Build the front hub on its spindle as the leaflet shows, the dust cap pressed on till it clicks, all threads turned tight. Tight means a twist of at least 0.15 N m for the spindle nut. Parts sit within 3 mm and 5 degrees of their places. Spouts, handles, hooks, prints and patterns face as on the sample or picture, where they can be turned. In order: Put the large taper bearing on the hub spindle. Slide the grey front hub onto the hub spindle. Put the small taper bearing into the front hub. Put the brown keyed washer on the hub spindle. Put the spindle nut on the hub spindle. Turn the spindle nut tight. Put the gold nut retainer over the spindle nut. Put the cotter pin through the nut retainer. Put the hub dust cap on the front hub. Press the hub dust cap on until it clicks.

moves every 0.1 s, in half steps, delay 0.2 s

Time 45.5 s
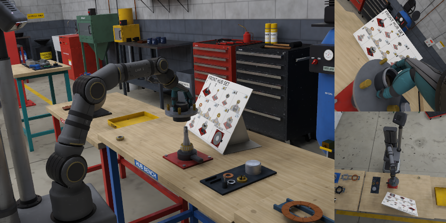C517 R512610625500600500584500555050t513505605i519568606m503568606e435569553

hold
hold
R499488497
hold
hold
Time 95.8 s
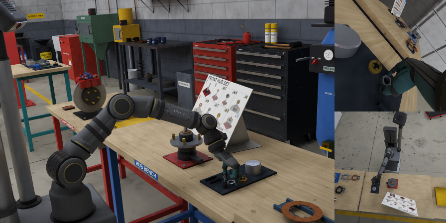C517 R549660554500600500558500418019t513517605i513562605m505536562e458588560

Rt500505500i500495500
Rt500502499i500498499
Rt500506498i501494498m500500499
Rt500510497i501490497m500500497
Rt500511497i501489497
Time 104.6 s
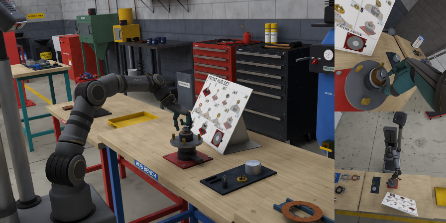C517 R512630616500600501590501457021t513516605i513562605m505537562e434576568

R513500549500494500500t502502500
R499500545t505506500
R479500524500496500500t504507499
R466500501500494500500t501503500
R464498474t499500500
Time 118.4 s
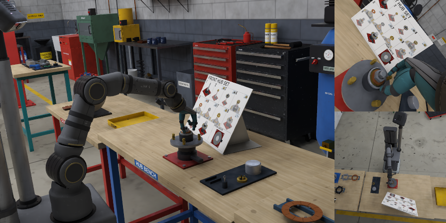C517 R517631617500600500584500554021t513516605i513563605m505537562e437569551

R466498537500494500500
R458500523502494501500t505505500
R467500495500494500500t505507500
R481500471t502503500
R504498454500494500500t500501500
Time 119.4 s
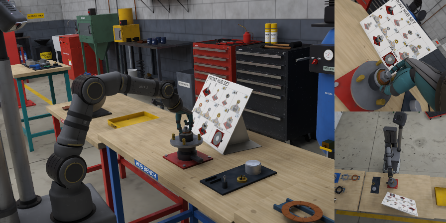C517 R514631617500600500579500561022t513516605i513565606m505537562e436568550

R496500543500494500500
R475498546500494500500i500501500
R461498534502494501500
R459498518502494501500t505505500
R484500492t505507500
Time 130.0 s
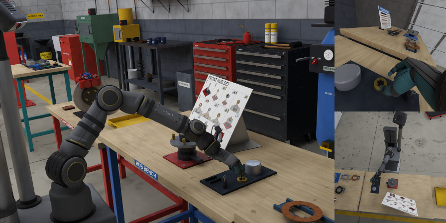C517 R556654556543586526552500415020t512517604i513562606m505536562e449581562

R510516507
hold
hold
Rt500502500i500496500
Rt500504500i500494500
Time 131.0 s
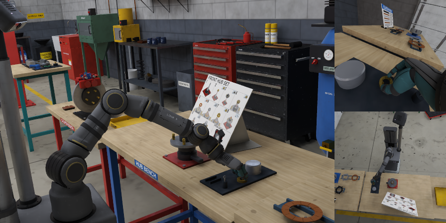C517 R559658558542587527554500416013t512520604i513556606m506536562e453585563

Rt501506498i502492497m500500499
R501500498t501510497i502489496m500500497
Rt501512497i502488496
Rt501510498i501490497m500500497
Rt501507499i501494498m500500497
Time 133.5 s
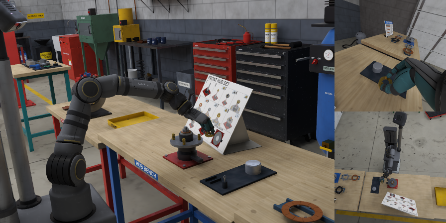C517 R534624592542587526553500415013t513520605i513554605m506537554e431572564

R432468596t500507498i501493498
R435494591500502500500t500505499i501495499m500500501
R440518583m500500502
R456530562
R472530539
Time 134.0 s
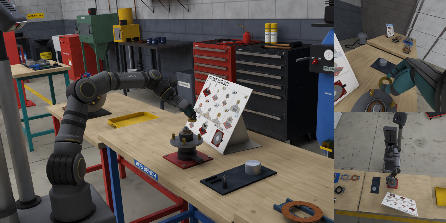C517 R519617613543587526553500415013t513520604i513554605m506537554e426574568

R488520518
hold
hold
hold
hold
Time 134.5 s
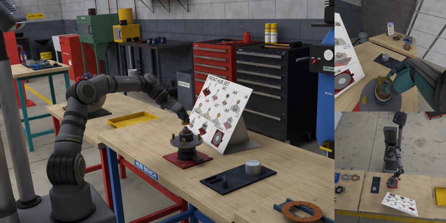C517 R514622620543587526552500415013t513520605i513554606m506537555e424577573

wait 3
R499502497
R499506497
R498510496
R499512494
R499512494
R501512496
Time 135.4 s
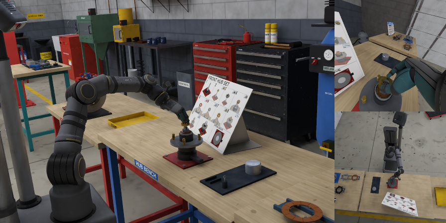C517 R514623620543587526552500415013t513520605i513554606m506537555e424577572

R501512498
R501514498
R501512498
R501512498
R501512498
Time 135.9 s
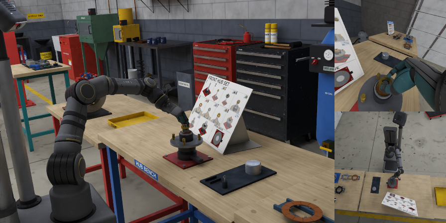C517 R514626619543587526552500415013t513520605i513554606m506537555e424577573

R501512498
R501512498
R501512498
R501510498
hold
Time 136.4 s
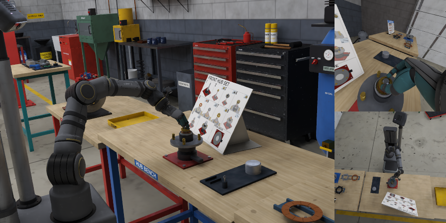C517 R514629619543587526552500415013t513520605i513554606m506537555e424577573

R501498498t500507499i500493498m500500501
hold
hold
Rm500500499
hold
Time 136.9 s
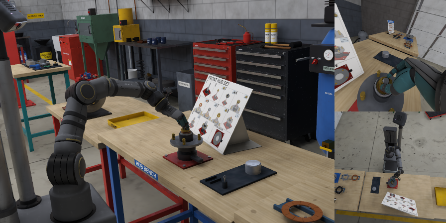C517 R514629619543587526552500415013t513520605i513554605m506537556e423577573

hold
Rt500506499i501494499
Rt500503499i501499499m500499502
R500500500t499499500i500505500m500498504
Rt500497500i500508500m499500506
Rt499496500m499500505
Rt500497500m500501503
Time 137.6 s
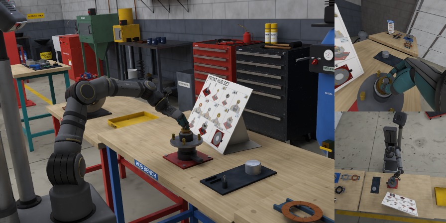C517 R514629619543587526552500415012t513520605i513555605m506536557e423577573

Rm500500502
hold
R498492496m500500501
R488478490
R481466485
R476460482
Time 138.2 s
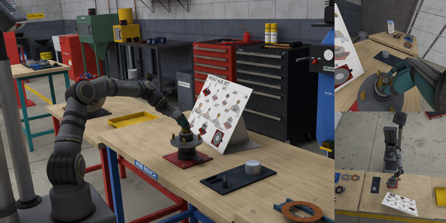C517 R513629619543587526552500415019t513517605i513562606m505536562e423577573

R481468485
R489480491
hold
hold
hold
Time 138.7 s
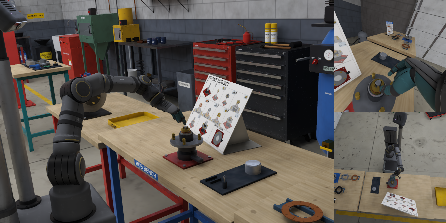C517 R509622617543587526552500415020t513517605i513562606m505536562e421573568

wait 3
R507504483t500506500i500494500
R513508463
R524516432i500494500
R532522411501500503500t500505500i500494500
R539526394t500504500
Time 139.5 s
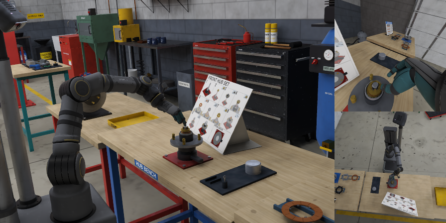C517 R510623613543587526552500415013t513521605i513557606m505536562e421572567

R542528386t500504500
R541530381499500502500t500503499i501495499m500500499
R541530381t500502500i500499500m500501500
R541530381
R542530382499500502500
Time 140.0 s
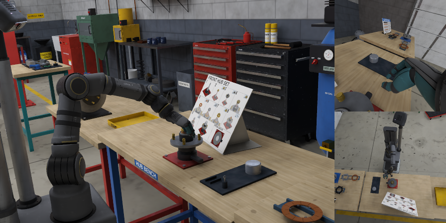C517 R519629590542587526552500415004t513527604i513550605m505536562e422567557

R542530382
R542530382499500502500m500499500
R541530381499502502500
R541530383
R542536393499500502500
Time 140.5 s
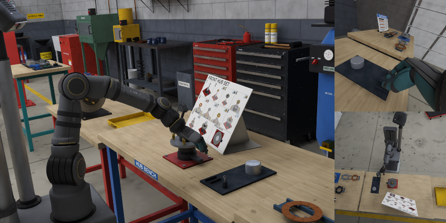C517 R527636565541588526553501415004t513527605i513551606m505537563e424565550

R539540408
R532542440
R524536468
R514524490
R507512497
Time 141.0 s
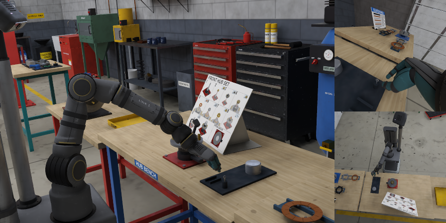C517 R535644545540588525552501415004t513527605i513551606m505536563e431566550

hold
hold
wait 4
R507506504
R513514509
R521522512
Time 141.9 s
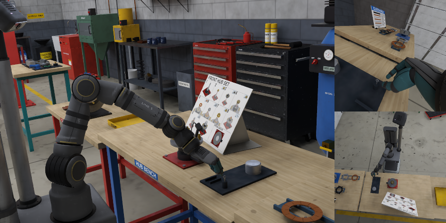C517 R537646544540588525552500415004t513527605i513551606m505536563e433568552

R524524514
R523522513498500499500
R519518510
hold
hold
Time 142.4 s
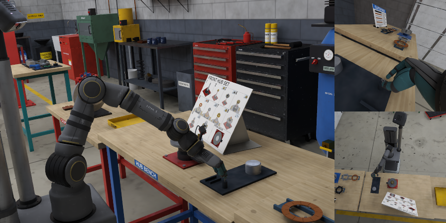C517 R540650547540588525552500415004t513527605i513551606m505536563e438571556

hold
R500500500t499503500i500496500
Rt500506500i501494500
Ri501493500
Rt500506500i501493499
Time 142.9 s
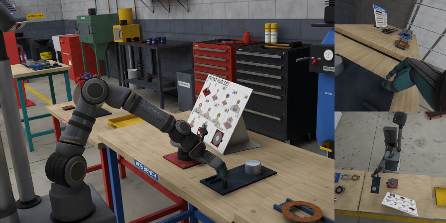C517 R542652548540588524552500415002t513528605i513550606m505536562e439572558

Rt500505500
Rt500504498i501495498
Rt500508497i501491497m500500498
Rt501511495i502488495m500500497
hold
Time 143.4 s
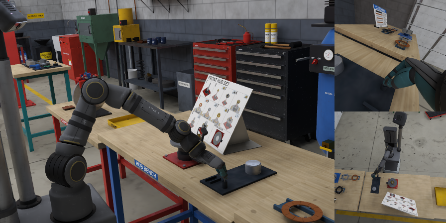C517 R542652548540588524552500415000t513533605i514544606m505536562e439572558

Rt501512496m500500497
R500498500m500500497
R501486498t502512496
R501474498m500500497
R500458500
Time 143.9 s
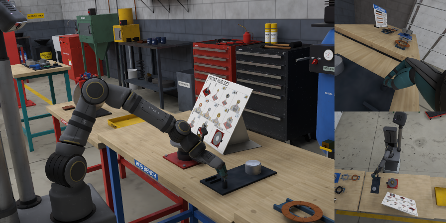C517 R542652548540588524552500415000t512534604i514543605m505536558e439572558

R499448504503500502500
R497442515512502508500i502488496m500500498
R494444527522502514500
R490456541532500521500
R487472549537498524500m500501499
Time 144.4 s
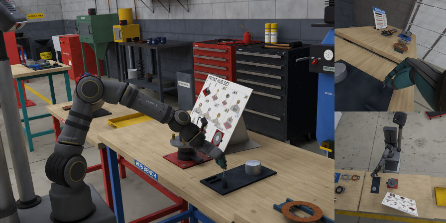C517 R541642549538588527552504414000t513534604i514544606m505536555e436569553

R486482553539498524500
R485488555541500525500
R486488553541500525500
R486488553541500525500
R486488553539498524500
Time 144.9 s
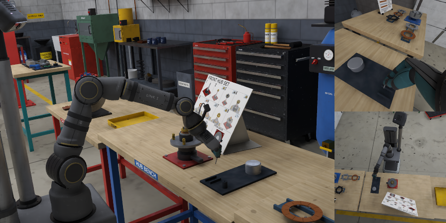C517 R538636561524583551548536420000t513534605i514543605m505537553e437567546

R485490552539500524500
R485490552541500525500
R484490554541500525500
R485490555541498525500
R485492555539498524500
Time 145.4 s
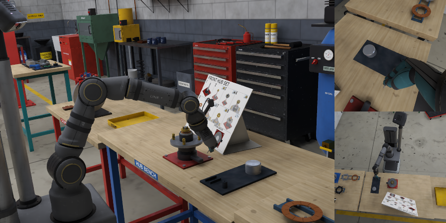C517 R534634573510567574539566435000t513534605i514543605m505537553e440568544

R486492553539500524500
R484492554539500524500
R484492554540500526500
R484492554540500526500
R485492555541500525500
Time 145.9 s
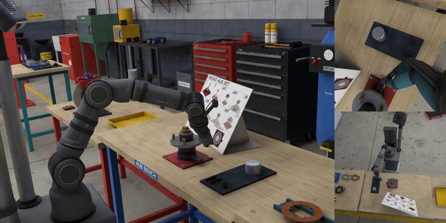C517 R530631586500543590525587459000t513534605i514543605m505537553e445570543

R484492557539500524500
R480498559538500523500
R476506561534500520500
R476514554524500514500
R480518542513500509500
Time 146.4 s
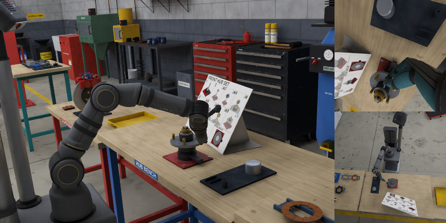C517 R526629599494514599508599486000t513534605i514543605m505537553e450573543

R486514524
hold
hold
hold
hold
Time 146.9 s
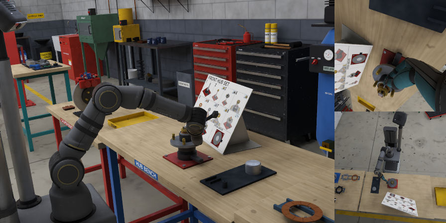C517 R523631606494506600502600494000t513534605i514543605m505537553e451574544

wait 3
Rt503512496i502489496
R500500500503500499500
R500500500504500501500
R500500500505500503500
hold
R500500500503500502500
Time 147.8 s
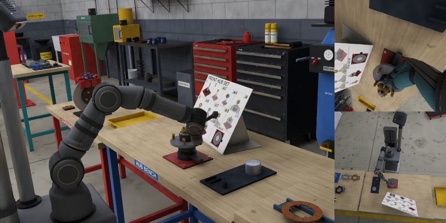C517 R523631606494504600503600496000t513533605i514543605m505537553e451574544

R499500502503500502500
R499500502505500503500
hold
R500500500505502503500
R500500500
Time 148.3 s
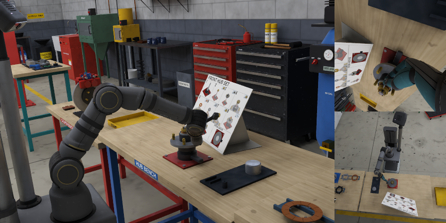C517 R522631606494501600500600499000t513533605i514543605m505537553e451575543

R499500502503500502500
R498498503
R498498506502500501500
R497500508
R494500508
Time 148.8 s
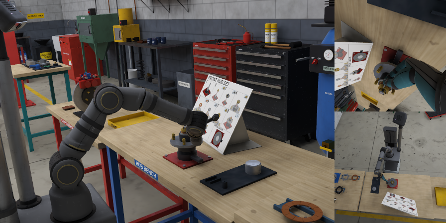C517 R522631607494499600499600501000t513533605i514543605m505537553e452575543

R494500508
R494498508
R494500508
R493500510
R493500510
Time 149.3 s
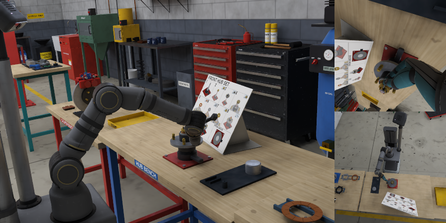C517 R521631608494499600499600501000t513533605i514543605m505537553e451575544

R493498510
R492498512
R493498514
R493500514
R493500514
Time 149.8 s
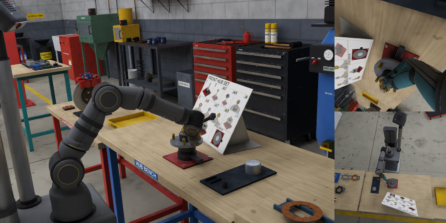C517 R520631610495499600499600501000t514533605i514543605m505537553e450574544

R491500513
R491498513
R492498512
Rt502513495i501491496
hold
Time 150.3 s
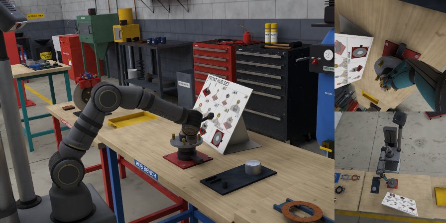C517 R518631613495499600498600501000t514533605i514543605m505537553e450574545

hold
hold
hold
Rt501506498i501494498
Rt500499500i500499500
Ri500501500
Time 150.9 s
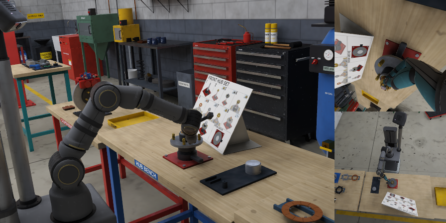C517 R518631613495499600499600501000t514534604i514544606m505537553e449574545

Rt500498500i500501500
Rt500498500i500502500
Rt500497500i500503500
Rt499495500i499507499m500500502
Ri499505500m500499506
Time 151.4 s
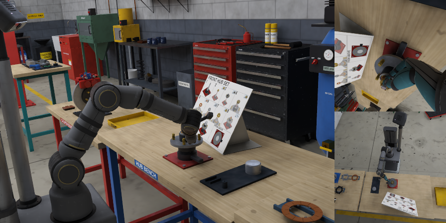C517 R518631614494499600498600501000t514531605i514546606m505537553e449574545

Rm500500504
Ri499504501m500500502
R502500497i499505501m500500502
R508500488
R513500480i499506501
R515496477m500500502
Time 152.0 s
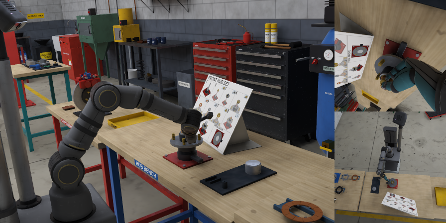C517 R518631613494499600499600501003t513527604i513549605m506537558e449574545

R513488480i500501500
R507480486i500498500m500500502
R501480496
R497486505
R493494510m500500501
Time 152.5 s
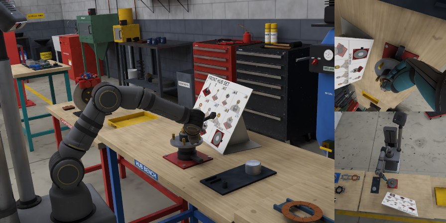C517 R520630610494499600498600501005t513527604i513553606m506537561e450574544

R494498513
R494498513
R492498516i500501500
R490500515
R490500515
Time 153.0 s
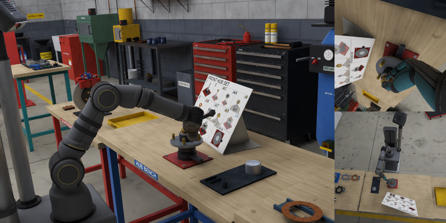C517 R520628611495499600499600501004t513527604i513551606m506537562e449573544

Ri500502500
R496498509
hold
Ri499502500
Ri499502500
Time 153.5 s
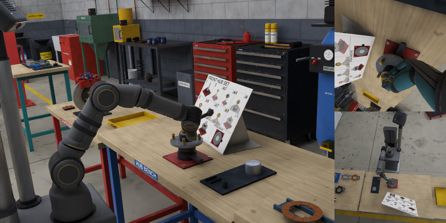C517 R518628612495499600499600501004t513527605i513551605m506537562e449573544

hold
Ri499503501
hold
hold
hold
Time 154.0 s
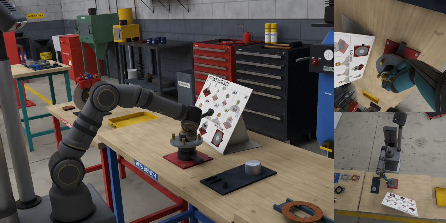C517 R518628613495499600499600501004t513527605i513551605m506537562e449573544

R498500503
R496500502i500501501
hold
hold
R498498503i499501500
hold
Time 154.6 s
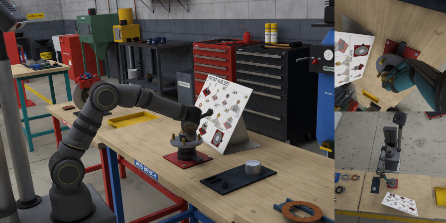C517 R518628613495499600499600501005t513527605i513552606m506537562e448573544

hold
hold
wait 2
R506486492t500495500i499507500
R515474477498500499500t500489500i499514500
R530462458493500493500t500484500i500520499
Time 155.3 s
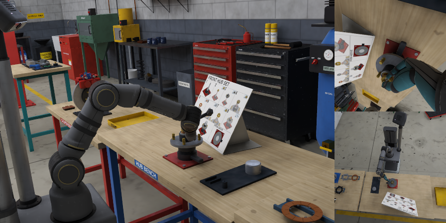C517 R518628613495499600499600501005t513527605i513552605m506537562e448573544

R544460445483502486500t500482500i500518499
R547468447476502479500t500481500i501516500
R547482454469502475500
R544492462465502472500
R543498464464502471500i500501500
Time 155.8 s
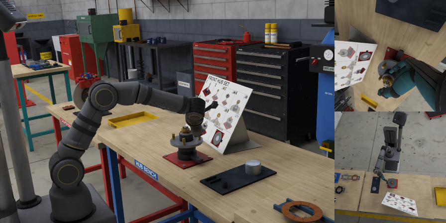C517 R524622605495507600505600493037t513506605i512575605m506537562e448572543

R543502464464504471500
R543506464465502472500
R543512464465502472500
R543516464465502472500
R540520464464504471500
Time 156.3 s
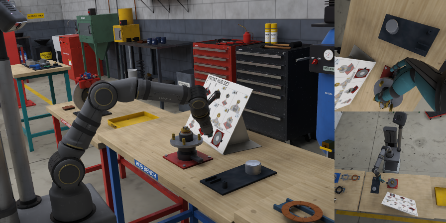C517 R534622596501533594525591467047t513499605i513580605m506537562e448572544

R540522464464504471500
R540524464464504471500
R542526465464502471500
R541528467464502471500
R541530467464502471500
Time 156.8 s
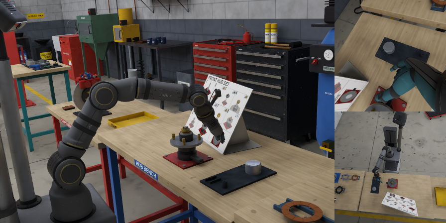C517 R543627588512556582542572445047t513499605i513580605m506537562e448573547

R540530464465504470500
R540530464465504470500
R539530466464502471500
R541530467465502472500
R541530467465502472500
